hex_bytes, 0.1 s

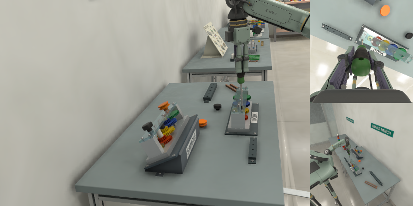R 289 291 1187, 1 100 0, -13 0 99, 33. Base. Camera 568, -4 32 95, 99 11 0

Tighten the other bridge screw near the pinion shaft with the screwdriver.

7F77FB7FE8037F7545FF5800800800
